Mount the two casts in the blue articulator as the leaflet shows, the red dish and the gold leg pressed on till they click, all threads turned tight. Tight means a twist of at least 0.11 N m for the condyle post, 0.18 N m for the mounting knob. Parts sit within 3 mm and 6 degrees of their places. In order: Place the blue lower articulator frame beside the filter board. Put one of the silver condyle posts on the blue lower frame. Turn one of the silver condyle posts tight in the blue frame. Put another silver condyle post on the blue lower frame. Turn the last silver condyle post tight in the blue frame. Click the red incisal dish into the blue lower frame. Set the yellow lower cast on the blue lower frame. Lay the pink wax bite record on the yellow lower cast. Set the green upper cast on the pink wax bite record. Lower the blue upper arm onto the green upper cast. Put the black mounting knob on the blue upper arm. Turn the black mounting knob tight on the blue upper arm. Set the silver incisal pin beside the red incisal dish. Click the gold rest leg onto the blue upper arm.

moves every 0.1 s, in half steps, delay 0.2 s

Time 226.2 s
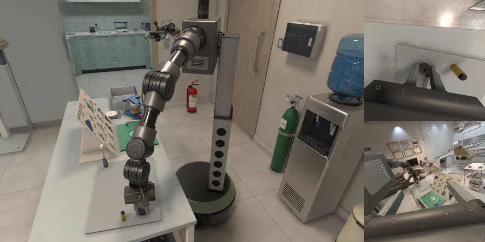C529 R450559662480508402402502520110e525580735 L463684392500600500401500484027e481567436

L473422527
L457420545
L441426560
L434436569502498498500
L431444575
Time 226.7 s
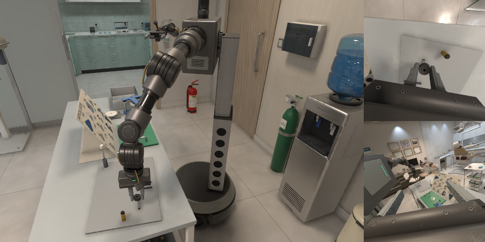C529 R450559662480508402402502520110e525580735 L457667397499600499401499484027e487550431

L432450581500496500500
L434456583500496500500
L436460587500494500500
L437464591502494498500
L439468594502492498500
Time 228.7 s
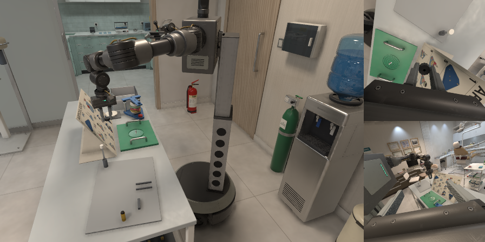C529 R450559662480508402402502520110e525579735 L406634495500600499414500449027e445544455

L489492613500484498500
L493496614500486500500e446490584
L497498616500486500500e449482593
L499498615500486500500e455490591
L503500615500488500500e461502592
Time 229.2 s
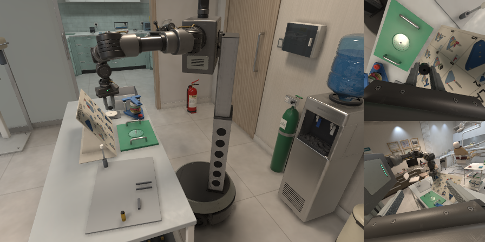C529 R450559662480508402402502520110e525579735 L402632524500600500422500438027e429540476

L507500614502490500500e469506595
L511504612502492500500e473496596
L513504614500492500500e476490604
L517508615500494500500e482498607
L521514611500494500500e488512601
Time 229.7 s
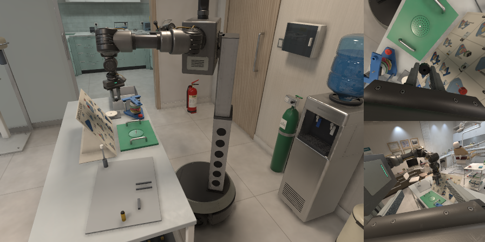C529 R450559662480508402402502520110e525580735 L403633550500600500428500430027e420539501

L522512609e495518598
L526516608500496500500e498520600
L530522608e506524605
L532528604e512526602
L535534599e517534597
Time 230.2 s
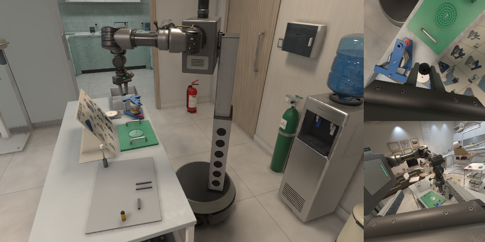C529 R450559662480508402402502520110e525580735 L409636582501600499432500426027e417541528

L535540585e521536581
L529546564e521534563
L518546538
L508544517
L503532506
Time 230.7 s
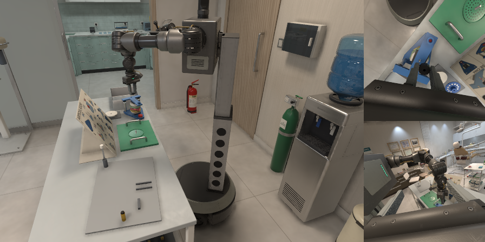C529 R450559662480507402402502520110e525580735 L417645605501600499433500426027e422549551

L500518500
hold
hold
hold
L500502498
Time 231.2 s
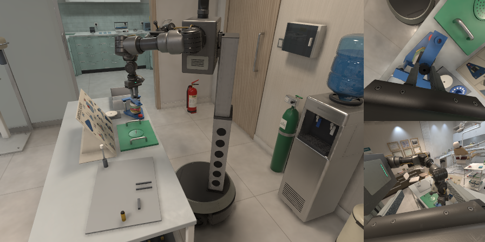C529 R450559662480508402402502520110e525580735 L418652608501600499433500426027e424554555

L500504498
L500508498
L500510498
L500512498502500502500
L500512500
L500510500500500500500
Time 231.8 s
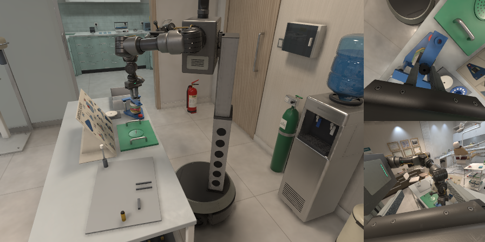C529 R450559662480508402402502520110e525580735 L418654607501600499433500426027e424555554

L500512498
hold
hold
hold
L502506498
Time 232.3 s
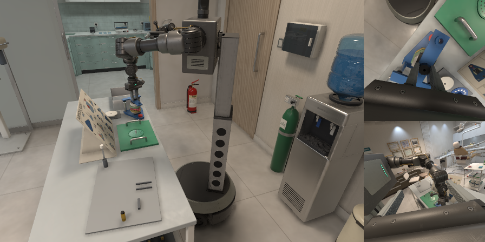C529 R450559662480508402402502520110e525580735 L418656607500600500433500426027e424557555

L500510498500508500500
L500510498500546500500
L500510498500586500500e501482510
L500510498500610500500e502472516
L500510498500616500500e504470521
L500510498500618500500
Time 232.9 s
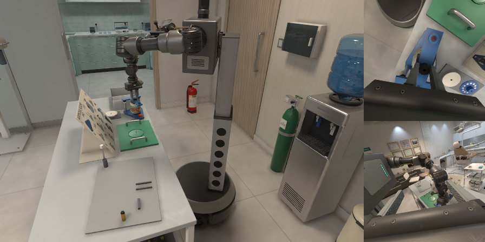C529 R451559662480508402402502520110e525580735 L418656607500600500414500449027e424555556

L500510498500616500500e503492512
L500510498500616500500e502500502
L500510498500616500500e502502504
L500510498500616500500e502504502
R498500500 L500510498500616500500e500512498
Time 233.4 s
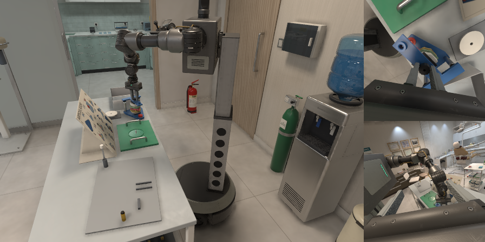C529 R451559662480508402402502520110e525580735 L418656607500600500412500547027e425549559

L500510498500616502500e500510500
L498510498500616500500e502502502
L498510498500618500500e502500502
L500510500500616500500e502504500
L500510500500616500500e502506500
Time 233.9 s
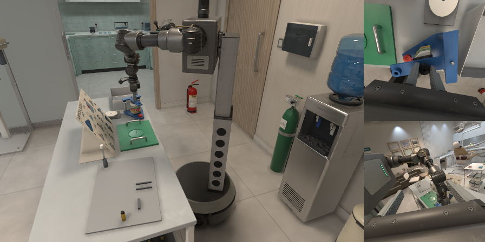C529 R451559662480508402402502520110e525579735 L418656607500600500493500600027e425549559

L500510500502616500500e498510498
L500510500502618500500e498512498
L500510500500616500500e500512498
L500510500500616500500e502504502
L500510500500616500500e502504502
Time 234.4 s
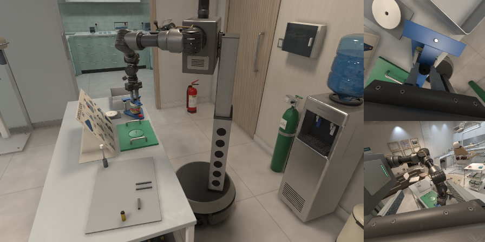C529 R451559662480508402402502520110e525580735 L418656607500600500575500566027e425549559

L500510500500616500500e500510500
L500510500500616500500e500512496
L500510500502616500500e500502502
L500510500500616500500e504498504
L500510500500616500500e503498508
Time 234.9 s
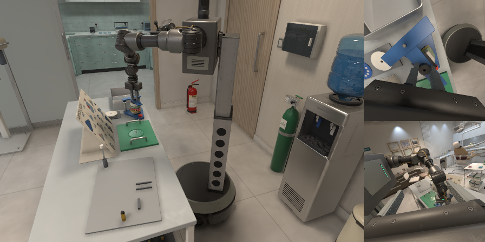C529 R451559662480508402402502520110e525580735 L418656607500600500596500471027e425550559

L500510500500608500500e504490515
L500504500500572500500
L500500500
hold
hold
